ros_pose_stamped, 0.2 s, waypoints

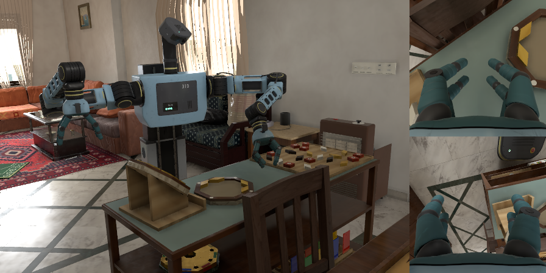R 337 -464 1060, 0 0 -100, 0 100 0, 112, tips 19 -66 131, 19 66 131, -19 66 131, -19 -66 131. L 534 188 909, 60 -14 -79, -38 -92 -12, 34, tips 19 25 131, 19 -25 131, -19 -25 131, -19 25 131. Base. Camera 1605 -633 1342, -87 44 -24, 46 89 -4
right_pose: {position: {x: 0.3373, y: -0.4644, z: 1.0605}, orientation: {x: 0.000, y: -1.000, z: -0.001, w: 0.001}}
right_gripper: {position: 0.1117}
right_thumb: {thumb_x: 0.0186, thumb_y: -0.0659, thumb_z: 0.1311}
right_index: {index_x: 0.0186, index_y: 0.0658, index_z: 0.1312}
right_middle: {middle_x: -0.0186, middle_y: 0.0658, middle_z: 0.1312}
right_ring: {ring_x: -0.0186, ring_y: -0.0658, ring_z: 0.1312}
left_pose: {position: {x: 0.5335, y: 0.1875, z: 0.9088}, orientation: {x: 0.923, y: -0.203, z: 0.326, w: 0.007}}
left_gripper: {position: 0.0338}
left_thumb: {thumb_x: 0.0186, thumb_y: 0.0252, thumb_z: 0.1307}
left_index: {index_x: 0.0186, index_y: -0.0249, index_z: 0.1310}
left_middle: {middle_x: -0.0186, middle_y: -0.0247, middle_z: 0.1309}
left_ring: {ring_x: -0.0186, ring_y: 0.0250, ring_z: 0.1311}
base: {forward: 0.0000, left: 0.0000, turn_left: 0.000}

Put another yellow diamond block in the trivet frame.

right_pose: {position: {x: 0.3380, y: -0.4641, z: 1.0606}, orientation: {x: 0.000, y: -1.000, z: 0.000, w: 0.000}}
right_thumb: {thumb_x: 0.0186, thumb_y: -0.0658, thumb_z: 0.1312}
right_index: {index_x: 0.0186, index_y: 0.0657, index_z: 0.1312}
right_middle: {middle_x: -0.0186, middle_y: 0.0657, middle_z: 0.1312}
right_ring: {ring_x: -0.0186, ring_y: -0.0657, ring_z: 0.1312}
left_pose: {position: {x: 0.4861, y: 0.2963, z: 0.9081}, orientation: {x: 0.935, y: -0.148, z: 0.322, w: 0.007}}
left_gripper: {position: 0.0339}
left_index: {index_x: 0.0186, index_y: -0.0250, index_z: 0.1310}
left_middle: {middle_x: -0.0186, middle_y: -0.0247, middle_z: 0.1305}
left_ring: {ring_x: -0.0186, ring_y: 0.0246, ring_z: 0.1311}
base: {forward: 0.0002, left: 0.0001, turn_left: 0.000}
